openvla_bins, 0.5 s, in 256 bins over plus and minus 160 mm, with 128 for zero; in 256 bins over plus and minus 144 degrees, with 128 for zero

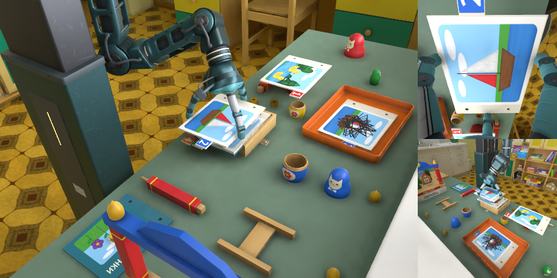R 42 -59 1005, 7 77 63, -41 -55 73, 148, tips 0 -92 147, 81 47 146, -81 47 146. Base. Camera 670, -7 -78 -63

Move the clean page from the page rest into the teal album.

141 122 144 128 128 128 255 128 128 128 128 128 128 127 128 127 128 128 128
